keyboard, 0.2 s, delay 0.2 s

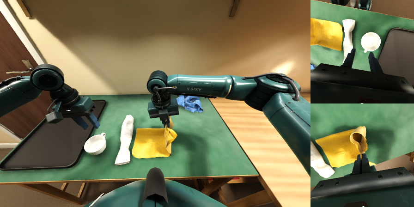R 50 371 301, 20 98 -1, 98 -20 0, 3. L -255 338 268, 16 99 0, -99 16 2, 40. Base. Head 0 40. Camera 1311, 0 64 77, 100 0 0

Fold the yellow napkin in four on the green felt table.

R> a20 f9 l2 x3
